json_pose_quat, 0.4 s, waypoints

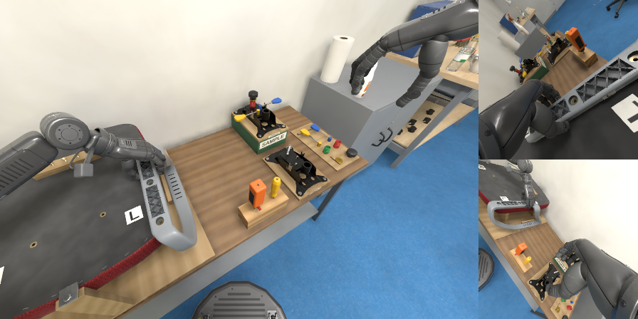R 392 -259 541, 0 1 -100, 59 80 0, 61, tips 15 9 124, 21 84 125, 4 84 125, -13 85 122, -28 87 109. L 417 274 268, 4 7 -100, -46 89 4, 45, tips 15 -16 124, 21 -75 125, 4 -75 125, -13 -75 121, -27 -71 110. Base. Head 0 48. Camera 71 0 717, 66 0 -75, 0 -100 0
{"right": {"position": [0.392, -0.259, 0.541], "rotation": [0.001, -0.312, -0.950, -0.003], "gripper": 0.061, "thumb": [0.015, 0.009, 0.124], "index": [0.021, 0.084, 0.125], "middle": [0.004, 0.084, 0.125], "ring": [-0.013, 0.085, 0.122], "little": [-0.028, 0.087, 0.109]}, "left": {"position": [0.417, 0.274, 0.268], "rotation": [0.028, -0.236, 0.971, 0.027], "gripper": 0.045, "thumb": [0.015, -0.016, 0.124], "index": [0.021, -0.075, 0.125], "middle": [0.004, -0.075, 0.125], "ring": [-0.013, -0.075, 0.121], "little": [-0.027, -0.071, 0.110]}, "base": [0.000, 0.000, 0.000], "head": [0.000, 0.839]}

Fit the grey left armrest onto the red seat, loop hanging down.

{"right": {"ring": [-0.013, 0.084, 0.122]}, "left": {"position": [0.416, 0.275, 0.263], "rotation": [0.024, -0.235, 0.971, 0.033], "gripper": 0.050, "thumb": [0.015, -0.013, 0.124], "index": [0.021, -0.079, 0.125], "middle": [0.004, -0.078, 0.125], "ring": [-0.013, -0.079, 0.121], "little": [-0.027, -0.074, 0.110]}}
